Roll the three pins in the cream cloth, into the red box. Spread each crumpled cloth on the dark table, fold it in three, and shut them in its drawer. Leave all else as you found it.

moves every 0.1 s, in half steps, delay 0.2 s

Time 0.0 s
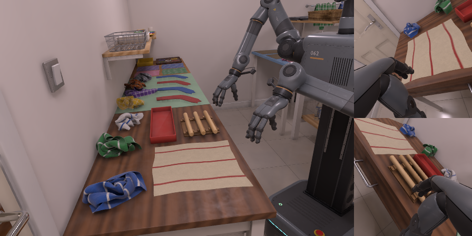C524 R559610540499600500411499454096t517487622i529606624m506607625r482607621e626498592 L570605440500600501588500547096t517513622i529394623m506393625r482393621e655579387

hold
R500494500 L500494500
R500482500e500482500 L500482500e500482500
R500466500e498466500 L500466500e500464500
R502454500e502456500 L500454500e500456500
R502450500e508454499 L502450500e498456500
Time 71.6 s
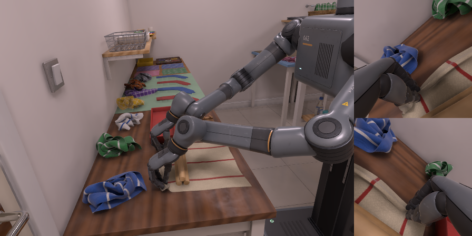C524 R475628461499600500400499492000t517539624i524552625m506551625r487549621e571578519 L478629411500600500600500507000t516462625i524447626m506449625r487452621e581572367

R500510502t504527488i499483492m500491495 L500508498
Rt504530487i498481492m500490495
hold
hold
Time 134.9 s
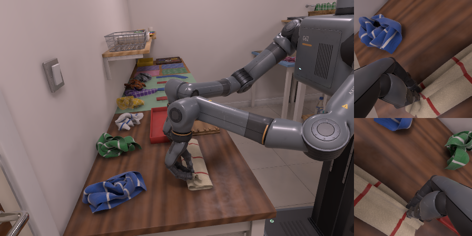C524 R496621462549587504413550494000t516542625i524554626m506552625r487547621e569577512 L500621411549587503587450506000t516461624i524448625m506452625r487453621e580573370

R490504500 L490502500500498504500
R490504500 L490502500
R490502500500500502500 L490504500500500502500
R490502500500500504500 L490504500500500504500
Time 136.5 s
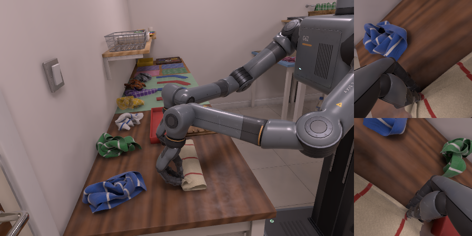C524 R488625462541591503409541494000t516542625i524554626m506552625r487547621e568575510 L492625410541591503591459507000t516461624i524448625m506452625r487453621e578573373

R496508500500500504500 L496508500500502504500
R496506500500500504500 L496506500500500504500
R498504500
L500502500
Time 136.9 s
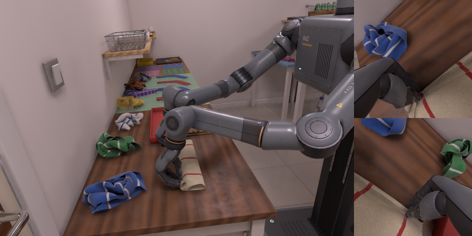C524 R487627462539592503408539493000t516542625i524554626m506552625r487547621e568575510 L491627410538592503592462506000t516461624i524448625m506452625r487453621e578573374

hold
hold
hold
hold
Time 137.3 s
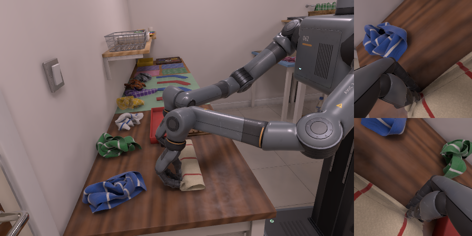C524 R487627462538592503408538493000t516542625i524554626m506552625r487547621e568575510 L490627410537593503592462507000t516461624i524448625m506452625r487453621e579574374

R502490502 L502490500
R504480502 L504480500
R506476500 L506474498
R508474500500500502500 L508474498
R508472500 L508472500
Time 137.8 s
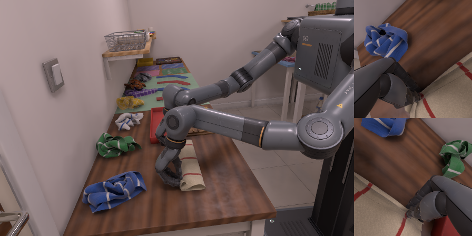C524 R487626462538592503408538493000t516542625i524554626m506552625r487547621e568575510 L491626410537593503592462507000t516461624i524448625m506452625r487453621e579573373

R510472502 L510472500
R514470503498500502500 L512470501500500504500
R516468503498500506500 L516468501500500506500
R520466501500500508500 L522468501500500508500
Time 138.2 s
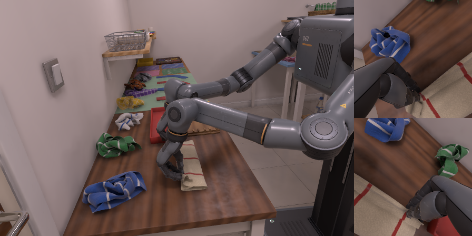C524 R489619462537593503407537493000t516542625i524553626m506552625r487547621e569576512 L493620410537593503592463507000t516461624i524448625m506452625r487453621e579573371

R524468501500500510500 L524468501500500508500
R526472501500500510500 L526472501498500510500e521502473
R528476503500500510500 L528476503497500512500
R530478503500500510500 L532478503499500512500
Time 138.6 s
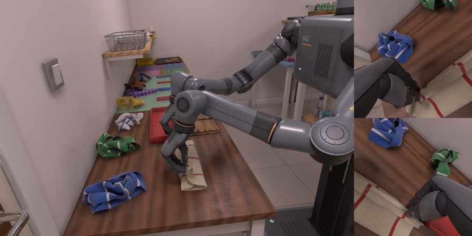C524 R493612462531595502405531493000t516542625i524553626m506552625r487547621e572579516 L496613410532595503595468507000t516461624i524448625m506452625r487453621e583574366

R536480502499500512500e521516527 L536480502500500510500
R540484502499500512500 L540484504500500510500
R542488504500500510500 L542488504499502512500
R542492504500500510500 L544492504499502512500
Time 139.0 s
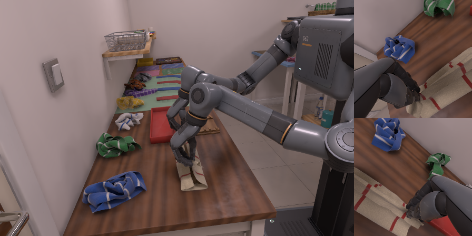C524 R499608463523597502403523493000t516542625i524553626m506552625r487547621e577583522 L503608411523597502597477507000t516461624i524448625m506452625r487453621e589575361

R542496502499500512500 L542496502500500510500
R542502502500500510500 L542504504500500510500
R542510504500500510500 L542510504500500510500
R540516504500500508500 L540516504500500508500
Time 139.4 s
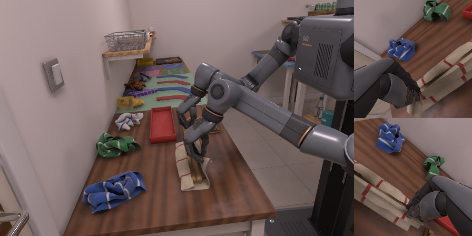C524 R508606463514599501401514493000t516542625i524553626m506552625r487547621e583588527 L512606411514599501599486507000t516461624i524448625m506452625r487453621e597578356

R538518502498500508500 L540518504500500508500
R536518502500500508500 L538520504500500508500
R536520502500500506500 L534520502500500506500
R534522502500500506500 L532522501500500504500
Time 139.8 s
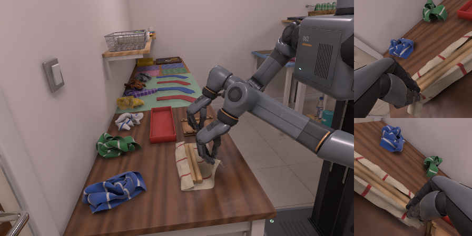C524 R516609464507600500400507493000t516542625i524553626m506552625r487547621e592592531 L520609412507600501599493507000t516461624i524448625m506452625r487453621e607581353

R530524503500500504500 L530524503500500504500
R528526503500500504500 L528526503500500504500
R526526503500500504500 L526526501500500504500
R524526501 L524528501500500504500e526500491
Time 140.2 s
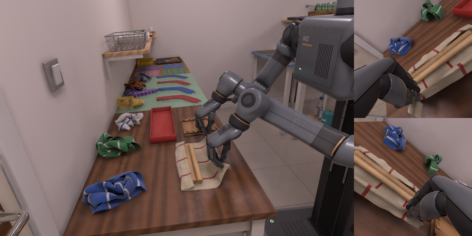C524 R523613464503600500400503493000t516542625i524553626m506552625r487547621e599594535 L526613413503600500600497507000t516461624i524448625m506452625r487453621e614582351

R522526501500500502500 L522526501
R520526501 L520524501
R520524501 L520524501
R518524501 L518524501
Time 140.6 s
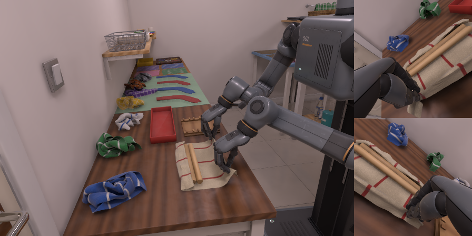C524 R529619465500600500400500493000t516542625i524553626m506552625r487547621e605596537 L532620413500600500600500507000t516461624i524448625m506452625r487453621e620583350

R516522501 L516522503
R516520503 L514520501
R512518503e510496510 L512518501
R506510500 L508510500
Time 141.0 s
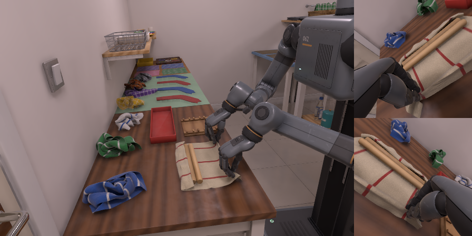C524 R532624465500600500400500493000t516542625i524553626m506552625r487547621e609597539 L536624413500600500600500507000t516461624i524448625m506452625r487453621e624584350

R502504500
L500502500
hold
hold
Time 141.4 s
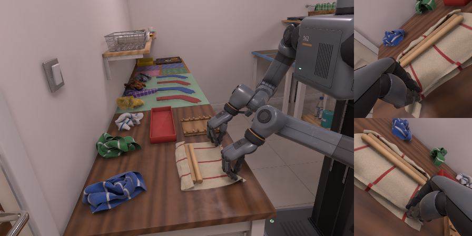C524 R534627465500600500400500493000t516542625i524553626m506552625r487547621e611596540 L538627413500600500600500507000t516461624i524448625m506452625r487453621e626584350

hold
R502500500
R502502500 L502502500
R502504500 L502504500498500502500
R502506500 L502506500
R502506500 L504506500
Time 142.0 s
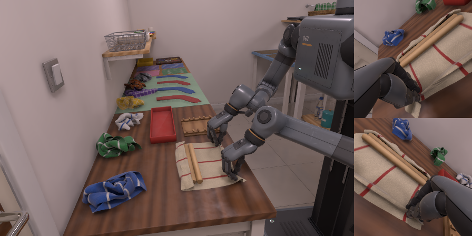C524 R534627465500600500400500493000t516542625i524553626m506552625r487547621e611596540 L538628413500600500600500507000t516461624i524448625m506452625r487453621e626584350

R502504500500498498500 L504506500
R502502500
hold
hold
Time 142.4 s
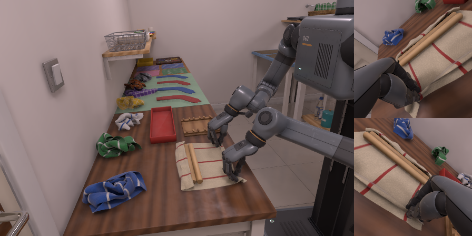C524 R535628465501600500400501492000t516542625i524553626m506552625r487547621e611596540 L539629413500600499600500507000t516461624i524448625m506452625r487453621e627584350

R502500500t504528488i499483493m500492496r500502500 Lt504474489i499516493m500507496r500498500
R504500500t502512494i500497499m500502498r499507500 L504502500t502488495i500504498m500497499r499491501
R506500500t501491498i501510500m500515500r498517501 Lt501507499i501488500m500483500r499484501
R506500500t501480500i501513499m500520501r498521501 L506500500t500518500i502482500m500479501r498483500
R504500500t501477500i502518498m500517500r499513500 L506500500t500521500i502482500m500483500
R504500500t500485500i501512499m500508499r499508499 L506500500t500513500i501489499m500490500r499491500
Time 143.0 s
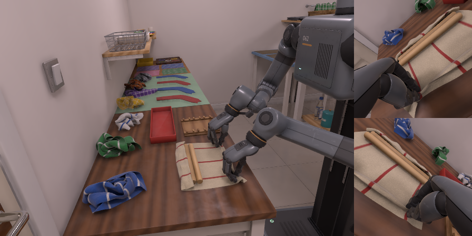C524 R535628465501600500400501492000t516542623i524556626m506557624r487555622e612596540 L539629413500600499600500507000t517460623i524445625m506446624r487444621e628584350

R506500500t500495500r500505499 L504500500t500504500r499493500
Ri500501500 L504500500i500499500m500498500
R504500500m500499500 L506500500
R506502500 L506500500
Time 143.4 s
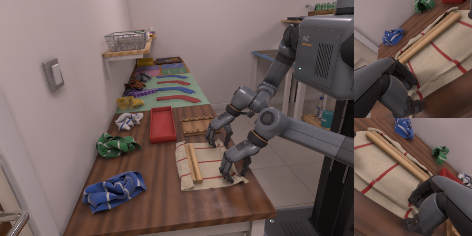C524 R537629465501600500400501492035t517521623i526572624m506573624r485571621e612596540 L540629413499600499600501507035t517479623i526428624m506428625r485430621e628584350

R506502500 L506500500
R504504500
R504504502 L504502502
hold
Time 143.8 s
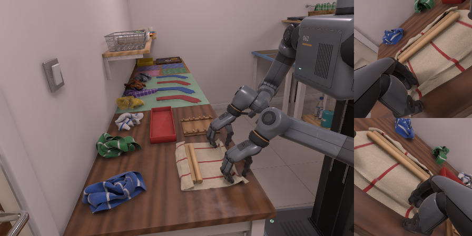C524 R538629465501600500400501492035t517521624i526572624m506572624r485572621e613596541 L542629414500600499600500507035t517479624i526428625m506428625r485427621e629584350

R502504500
Rt499499500
hold
R500498500 L498494500
R494482502500502498500i500499501 L492478498500500496500
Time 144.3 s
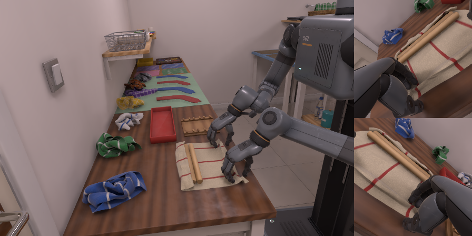C524 R538629465501600500400501492034t517522624i526573624m506572624r485572621e614597541 L542629414499600499600501507035t517479624i526428625m506428625r485427621e630584350

R486466501500502496500 L484464497502500494500
R478462499500500494500 L478460499502500492500
R472464497500500492500i500500499 L472462499500502492500
R466470498502500492500 L466468498500502492500
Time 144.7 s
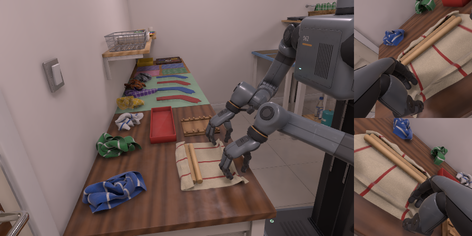C524 R536624466503600500400503493034t517522624i526572625m506572624r485572621e612597540 L540624413502600501600498507035t517479624i526428625m506428625r485427621e627584349

R458474498502500492500 L456474496500500492500
R448478496500500492500 L448480496500498492500
R440480495500500492500 L440482495500500490500
R434484495500500492500 L432482495500500490500
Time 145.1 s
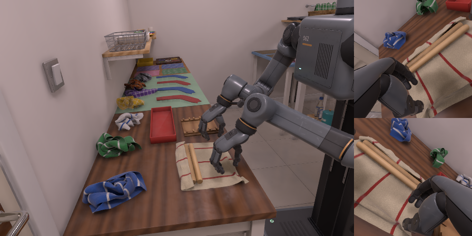C524 R530619465508600501401508493034t517521624i526572624m506572624r485572621e603596535 L533618413508600501599492507035t517479624i526428625m506428625r485427621e618583351

R430488495500500492500 L430486497500500492500e435486517
R428490495500500492500 L430490495500500494500
R430494495500500492500e445472478 L432494495500500494500
R434498495500502494500 L434498495500500494500
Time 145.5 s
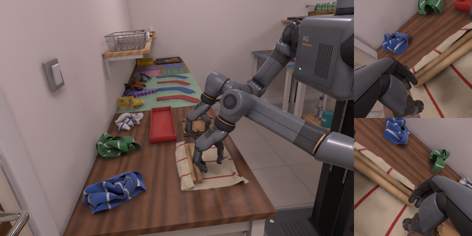C524 R514615464516599501401516493034t517521624i526572624m506572624r485572621e591592529 L518614412516599501599484507035t517479624i526428625m506428625r485427621e605581355

R438500497500500494500 L438500497500500494500
R442502497500500494500 L440500497500500494500
R444502497500500496500 L444502497500500494500
R448504496500500496500 L448504496500500496500
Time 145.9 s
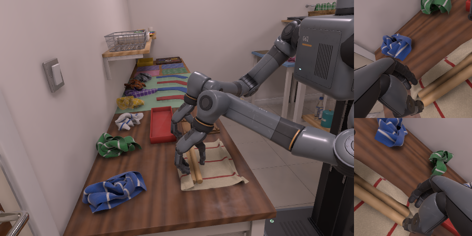C524 R500614463522598502403522493034t517521624i526572624m506572624r485572621e580586523 L504614411521598502598479506035t517479624i526428625m506428625r485427621e593578360

R452506496500500496500 L452506496500500496500
R456506496 L456506498
R466506498500500498500 L466506498500500498500
R484502499 L482502499
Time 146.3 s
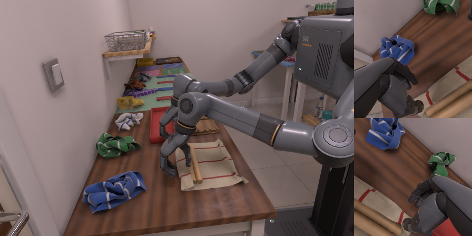C524 R490615462525597502403525493034t517521624i526572624m506572624r485572621e573580518 L494615411525597502597475506035t517479624i526428625m506428625r485427621e584575366

L496500500
hold
hold
hold
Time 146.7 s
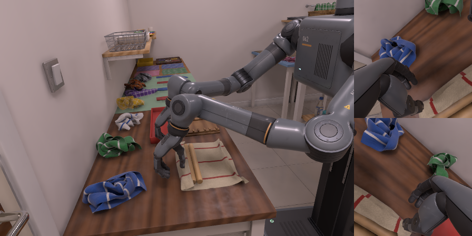C524 R486616462526596502404526493034t517521624i526572624m506572624r485572621e570577515 L489616411526596502596474506035t517479624i526428625m506428625r485427621e581573369

R506500500500500506500 L506500500500498506500
R512500501499500514500 L514498503499498512500
R520498501499500518500 L520496503499500518500
R524496501499500518500 L522496505497500520500
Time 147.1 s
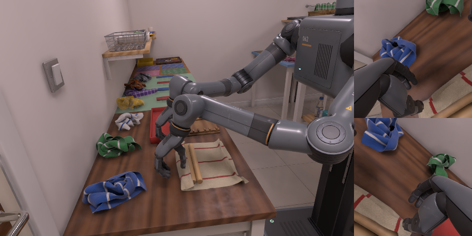C524 R487616462523597502403523493034t517521624i526572624m506572624r485572621e571578516 L490616411523597502597477507035t517479624i526428625m506428625r485427621e582574368

R524496499497500520500 L524498503497500520500
R522498501497500522500 L524500503499500522500
R524500501499500522500 L526500505499500522500
R526498501499500524500 L526498505499500524500
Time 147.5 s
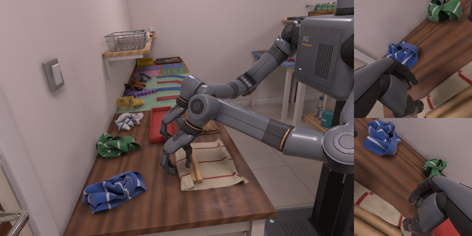C524 R491615462508600500401508493034t517521624i526572624m506572624r485572621e577584521 L494615411508600500599492507035t517479624i526428625m506428625r485427621e589578364

R526498499499500524500 L526498505499500524500e541512480
R526500499499500524500 L526500503499500524500
R524498501497500522500 L524500503499500522500
R524500501497500522500e533512525 L524500505499500522500
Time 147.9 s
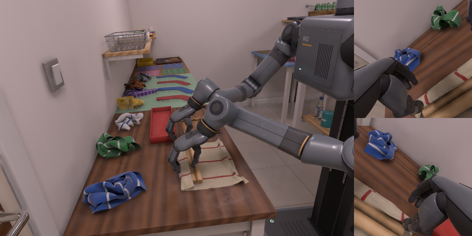C524 R495615462490600500401490493034t517521624i526572624m506572624r485572621e585589527 L499615412490600499599510507035t517479624i526428625m506428625r485427621e598581359

R524498501499500522500 L524498505497500522500
R522500501499500520500 L522500503497500520500
R518500499499500516500 L518500503499500516500
R516500499499500514500 L516502503499500514500
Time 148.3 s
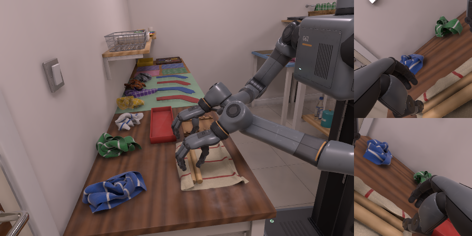C524 R500614462474596498404474493034t517521624i526572624m506572624r485572621e593592532 L504614413474596498596526507035t517479624i526428625m506428625r485427621e607584357

hold
hold
hold
R500502500 L500500500500500500500
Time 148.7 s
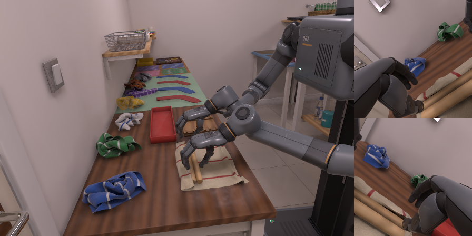C524 R502614462466594498406466494034t517521624i526572624m506572624r485572621e598594534 L506614413466594497594534507035t517479624i526428625m506428625r485427621e613586356

hold
hold
hold
Rt505502500i500504501m500501501
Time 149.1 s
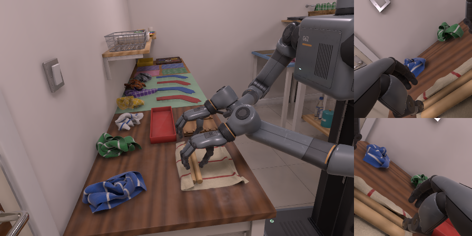C524 R502615462466594498406466494034t517521624i526572624m506572624r485572621e598594534 L506614413466594497594534507035t517479624i526428625m506428625r485427621e613586356

Rt528514498i502520500m500512503r500505501
Rt548535486i504543492m500542501r498525501
Rt546553470i506557478m500561490r496545495
Rt520560458i505544477m500556480r494556481
Rt494548464m500537477r496540480
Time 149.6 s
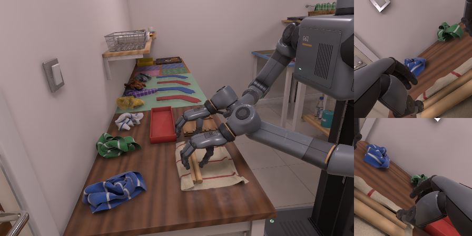C524 R502615462466594498406466494040t547535621i528595624m506589628r484582623e598594534 L506614413466594497594534507035t517479624i526428625m506428625r485427621e613586356

Ri501508492
Rt490510493i501506494m500509492r499510491
Rt495504498m500503497r499507493
Rt496503499m500502498 Lt504498500i500496500
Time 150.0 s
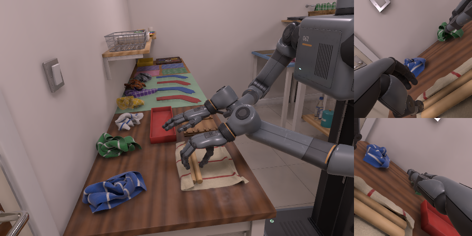C524 R502615462466594498406466494029t565598576i533638601m506649605r479637604e598594534 L506614413466594497594534507035t517479624i526428625m506428625r485427621e613586356

Ri500501499 Lt529484498i502478499m500487503r500495501
Ri500499500 Lt548464486i504456492m500462502r498475501
Rt500500499i500499500 Lt546446469i506441476m500442492r496455495
Rt501500500 Lt518440458i505455474m500442478r495444481
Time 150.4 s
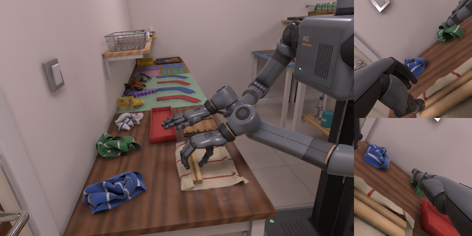C524 R502615462466594498406466494029t559603574i533643596m506653601r478644597e598594534 L506614413466594497594534507036t527475624i527420625m506424626r485426621e613586356

Rt499500500i500501499 Lt493453465i503477482m500464481r496460480
Lt486474481i501492491m500485489
Lt492491494i500497496m500491492r499491491
Lt495496498i500498498m500494493r499493493
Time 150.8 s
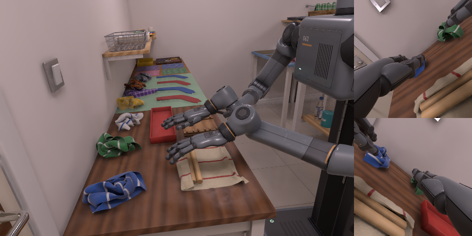C524 R502615462466594498406466494028t559603574i533642597m506653601r478644597e598594534 L506614413466594497594534507037t573415587i533363602m506361614r480372611e613586356

R498506500500500502500 L498506500500500502500t496497498
R498516498500498504500 L496516500r500498498
R496526498500498504500 L496526502500500504500m500499499
R494532498498500504500 L494532502500500506500
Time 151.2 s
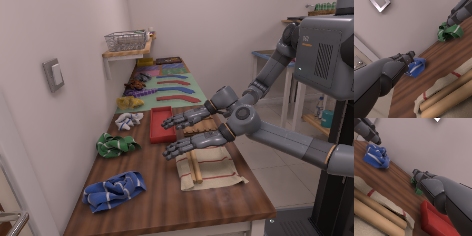C524 R502615462466594498406466494029t557603574i533643596m506653601r478644597e598594534 L506615413466594497594535507029t560398575i533357596m506348602r478356597e613586356

R494536498498500504500 L494536502
R494538496500500506500 L492538502500500504500
R492540496500500506500 L492540502500500506500e504508510
R492540498500500506500 L492540502500500506500
